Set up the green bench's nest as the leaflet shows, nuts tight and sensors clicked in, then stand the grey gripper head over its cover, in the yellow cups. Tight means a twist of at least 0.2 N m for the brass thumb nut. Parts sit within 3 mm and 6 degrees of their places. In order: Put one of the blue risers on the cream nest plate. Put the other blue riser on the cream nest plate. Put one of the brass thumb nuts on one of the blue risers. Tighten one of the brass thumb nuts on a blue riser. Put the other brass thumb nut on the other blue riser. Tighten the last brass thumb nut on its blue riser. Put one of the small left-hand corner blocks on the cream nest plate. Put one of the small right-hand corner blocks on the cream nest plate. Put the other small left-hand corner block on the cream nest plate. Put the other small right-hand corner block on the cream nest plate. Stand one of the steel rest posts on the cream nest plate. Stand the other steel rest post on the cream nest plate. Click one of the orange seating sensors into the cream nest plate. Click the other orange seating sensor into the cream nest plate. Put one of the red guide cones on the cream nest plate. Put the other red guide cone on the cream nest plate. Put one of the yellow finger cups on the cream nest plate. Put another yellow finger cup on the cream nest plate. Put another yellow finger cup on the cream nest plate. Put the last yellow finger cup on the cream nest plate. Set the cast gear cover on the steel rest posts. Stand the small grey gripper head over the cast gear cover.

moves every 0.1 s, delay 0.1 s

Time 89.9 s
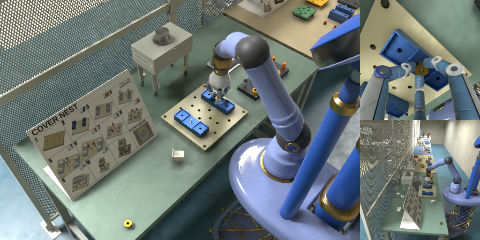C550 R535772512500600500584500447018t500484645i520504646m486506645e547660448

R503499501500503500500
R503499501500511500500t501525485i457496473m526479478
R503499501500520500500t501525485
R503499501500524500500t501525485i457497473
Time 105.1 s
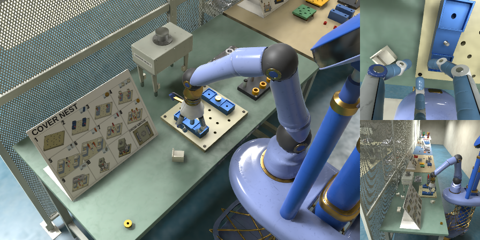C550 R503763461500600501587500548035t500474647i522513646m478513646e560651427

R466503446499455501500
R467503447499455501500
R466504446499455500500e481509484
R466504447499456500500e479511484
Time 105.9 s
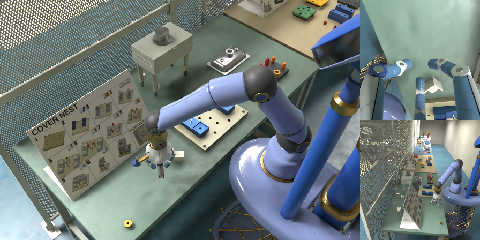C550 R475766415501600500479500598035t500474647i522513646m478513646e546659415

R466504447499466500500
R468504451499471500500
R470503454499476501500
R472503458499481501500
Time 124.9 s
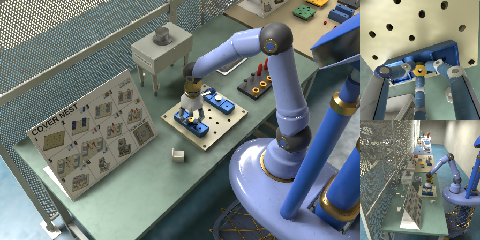C550 R505771481499600501496501400019t500483647i516510646m485509646e563655455

R500499499500558500500
R500499499500558500500
R500499499500557500500
R500499499500558500500
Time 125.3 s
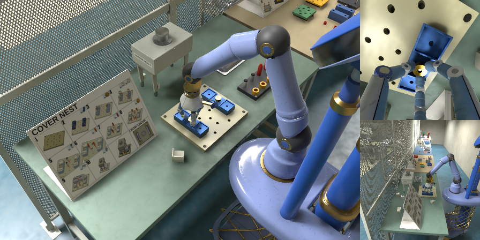C550 R506771481500600502424501435019t500483647i515510646m485509646e560654451

R500499499500558500500
R499499499500558500500i478484485m523485484
R499499499500558500500
R499499499500557500500
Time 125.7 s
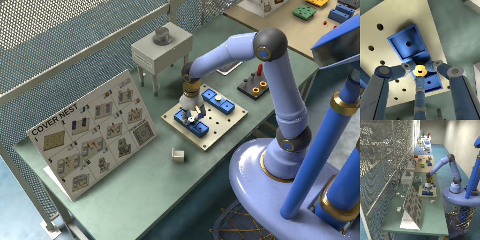C550 R506771481502600501403502524019t500483647i515510646m485509646e558655449

R499499499500557500500
R499499499500557500500
R499499499500558500500
R499499499501558500500
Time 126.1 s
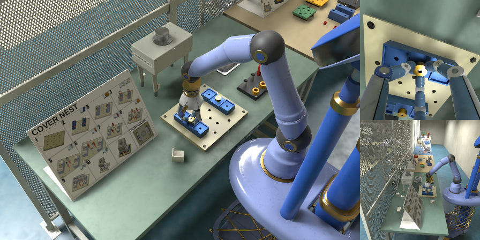C550 R506771481502600499443502582019t500483647i515510646m485509646e556655446

R499499500501557500500
R499499500500558500500m522484484
R499499500500558500500
R499499500500558500500
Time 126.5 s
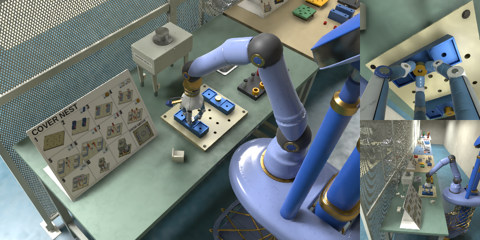C550 R506771481501600498532502595019t500483647i515510646m485509646e554655443

R499499500501558500500
R499499500501558499500
R499499500500557499500e492502487
R499499500500558500500
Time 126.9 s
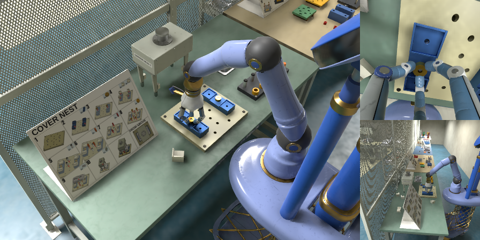C550 R506771481499600498592501540019t500483647i515510646m485508646e552655439

R500499500501557500500e491503484
R500500500500558499500
R500500500500552499500
R500500500500542499500e488507482
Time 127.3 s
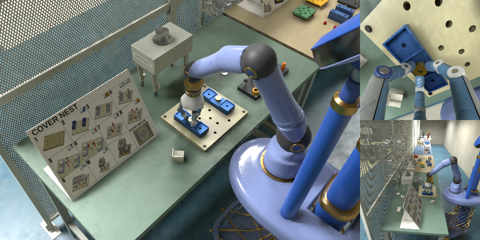C550 R506771481498600499595502469019t500483647i515510646m485508646e548657433

R500500500500528500500e487508481
R500500500500513500500i478483485
Rt500519490i481485487m519485486
Rt500517491i484486489m517487488
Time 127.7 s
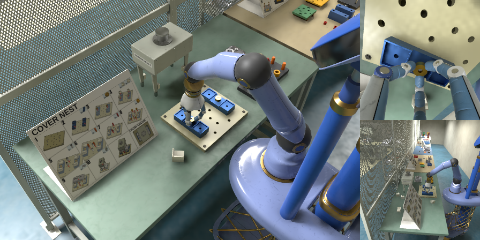C550 R505771481498600500566502424019t500483647i516509646m485508646e544659427

Rt500516492i486487491m515488490
Rt500508496i492493496m508494495
Rt500501500i499500500m501500500
Rt500499500i500501500m500501500
Rt500499500i501501500m499501500
R500500500t500498499i501500499m499500499
Rt500498499i502501499m498501499
Rt500494500i505502500m495503500
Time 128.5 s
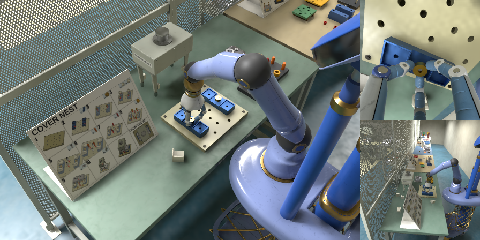C550 R505771481498600500566501424025t500479647i518511646m482510646e544659427

Rt500495500
Ri503501501m497502501
hold
R500498500500493500500t500497501e499500497
